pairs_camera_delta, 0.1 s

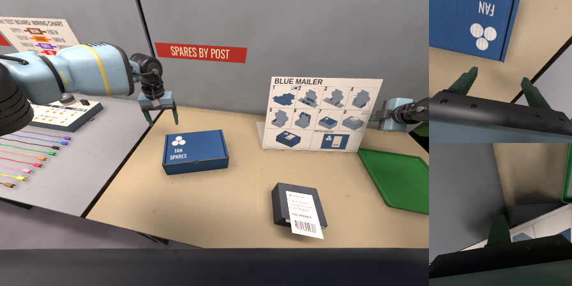R 654 -103 606, 13 -6 99, -14 99 8, 0. L -206 -85 583, -1 67 74, -99 9 -9, 90. Base. Head 0 48. Camera 508, 0 -67 -74

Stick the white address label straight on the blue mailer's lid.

R: position x=-13 y=-1 z=+1 rotation rx=+0.0 ry=+0.1 rz=+0.0 | L: position x=+0 y=+0 z=+0 | base forward=+0 left=+0 turn_left=+0.0
